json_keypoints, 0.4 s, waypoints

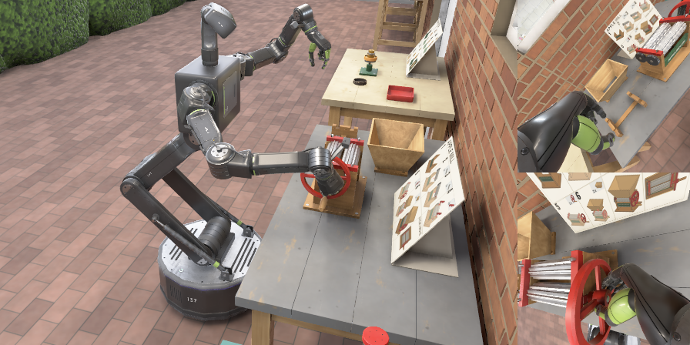R 532 -271 149, -39 83 -40, 70 -2 -72, 27, tips 13 27 124, 20 68 126, 3 70 125, -13 62 122, -28 63 109. L 388 322 353, -3 3 -100, -95 31 4, 19, tips 15 -23 124, 15 -71 125, 6 -44 74, -10 -40 66, -21 -39 60. Base. Camera 671 -1641 925, -23 84 -49, 96 27 2
{"right": {"points": [578.6, -371.1, 197.2, 516.0, -270.7, 166.5, 548.9, -271.6, 132.5], "thumb": [13.4, 26.9, 123.7], "index": [20.3, 68.5, 125.6], "middle": [2.8, 69.9, 124.7], "ring": [-12.6, 62.4, 121.9], "little": [-27.8, 63.3, 109.1]}, "left": {"points": [391.6, 319.1, 472.4, 369.0, 328.5, 353.3, 406.5, 316.2, 351.8], "thumb": [15.4, -22.9, 124.0], "index": [14.9, -71.2, 125.4], "middle": [6.2, -43.6, 74.1], "ring": [-10.0, -40.2, 66.0], "little": [-21.4, -39.3, 59.6]}, "base": [0.0, 0.0, 0.000]}

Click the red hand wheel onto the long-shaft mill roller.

{"right": {"points": [578.8, -376.7, 197.3, 520.2, -276.7, 162.1, 542.9, -276.8, 138.9], "thumb": [21.1, 70.3, 102.0], "index": [20.0, 41.0, 115.5], "middle": [4.2, 54.4, 119.6], "ring": [-12.3, 61.8, 121.8]}, "left": {"points": [391.6, 321.9, 471.5, 369.2, 331.1, 352.4, 406.1, 319.0, 350.9], "thumb": [15.3, -23.0, 124.0], "index": [14.7, -70.9, 125.4], "middle": [6.2, -43.7, 74.4], "little": [-21.2, -39.3, 59.7]}, "base": [0.0, 0.7, 0.003]}
